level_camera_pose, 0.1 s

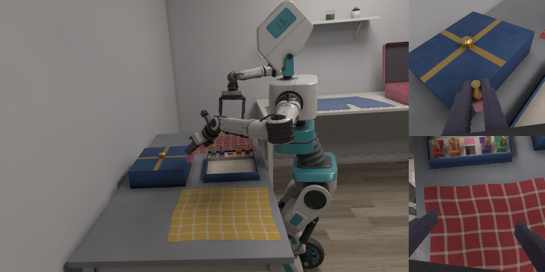R 128 472 1854, -12 92 -37, -95 0 32, 128. L -107 484 1363, -56 60 57, 72 1 69, 15. Base. Camera 648, -2 29 96, 100 8 0
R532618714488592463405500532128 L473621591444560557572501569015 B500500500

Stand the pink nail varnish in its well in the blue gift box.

L483621604458560568585500553009
